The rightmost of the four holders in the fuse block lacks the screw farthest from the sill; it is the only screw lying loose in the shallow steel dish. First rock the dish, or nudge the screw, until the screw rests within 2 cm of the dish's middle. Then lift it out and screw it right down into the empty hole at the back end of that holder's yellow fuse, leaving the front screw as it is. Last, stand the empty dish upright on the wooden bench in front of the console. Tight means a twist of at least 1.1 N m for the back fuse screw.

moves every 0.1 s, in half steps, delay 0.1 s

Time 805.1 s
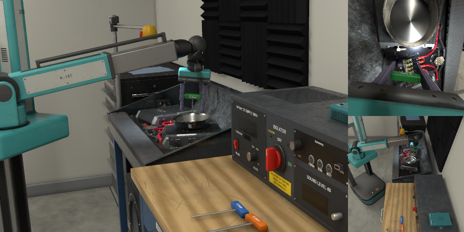C512 R517606763490599513401490497075e501540745

R500498500510410488500
R500500500508410488500
R500500500509410486500
R498498499511410487500
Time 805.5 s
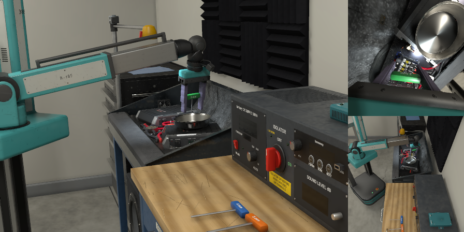C512 R517605763490599513423501436075e501540745

R498498499510420488500
R500498500504454493500
R500498500501484498500
hold
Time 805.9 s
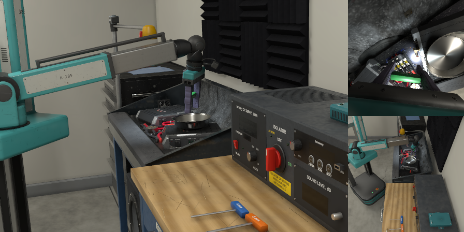C512 R517605763490599514459509409075e500540744

hold
hold
R505504504
R508508507
R510508509
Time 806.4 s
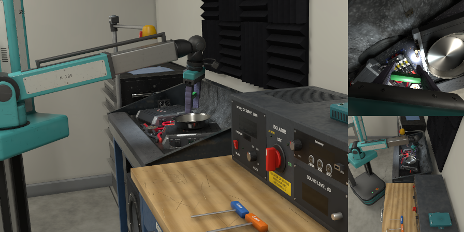C512 R517606763490599514459508409075e501540745

R510506509
R506506506
R502506501
hold
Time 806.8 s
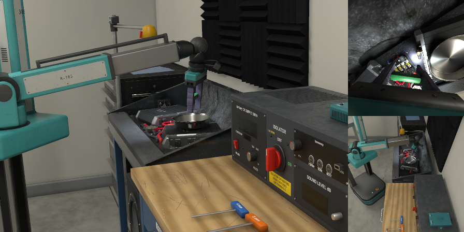C512 R519607765490599514459508409075e503541746

R500502500
R500504500
R500506500
hold
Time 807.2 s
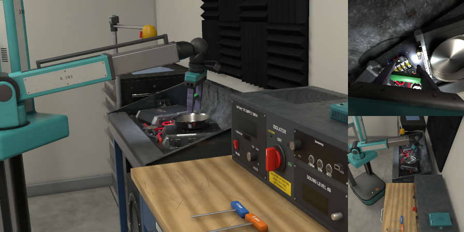C512 R519608765490599514459509409075e503542746

hold
R501504498
R501504496
R502504494
hold
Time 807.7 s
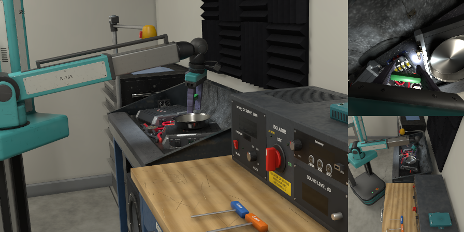C512 R519608764490598514459509409075e503542746

R501504498496500499500
R498502499495500496500
R498502499494500494500
R497502501494500494500
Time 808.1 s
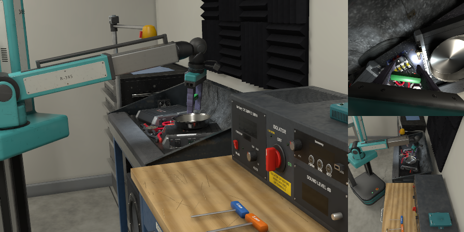C512 R519608765491599513459508409075e502542746

R497502501494500494500
R497502501494500494500
hold
hold
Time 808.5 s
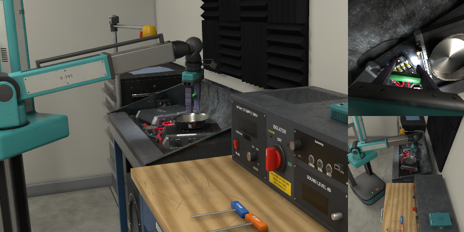C512 R518608765496599509460507409075e498541749

hold
R498504499498492499500
R497504501498482499500
R498504499498476499500
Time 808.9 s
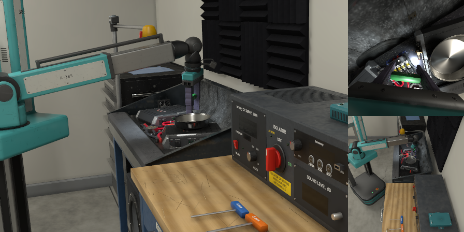C512 R518608765496600509463507407075e498541749

R499504497500480500500
R499504497499506502500
R501504498497532503500
R501504498496544505500
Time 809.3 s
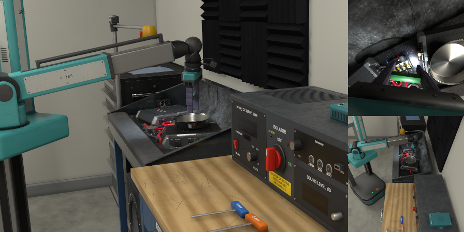C512 R518608765496600509466507406075e498541750

R500504500496542505500
R500504500497520501500
R497504501498492499500
R498504499501474498500
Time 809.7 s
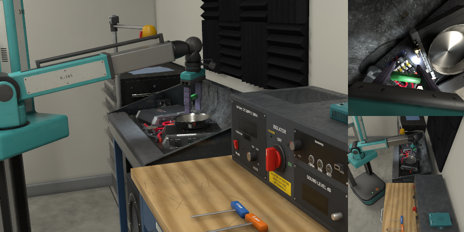C512 R518608765496600508448505415075e498541750

R498504499501468498500
R498504499500482500500
R498504499499500502500
R499504497499506502500
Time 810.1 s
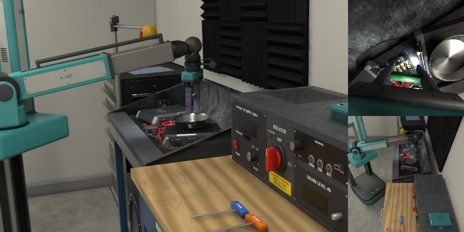C512 R518608765496600508462506408075e497541750

hold
hold
R500498500
R499492497499500502500
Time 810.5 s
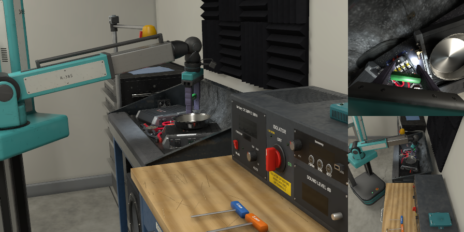C512 R518608765496600508460506409075e497541750

R497488495505500506500
R497490491508500509500
R495492488508500509500
R495494490506500508500
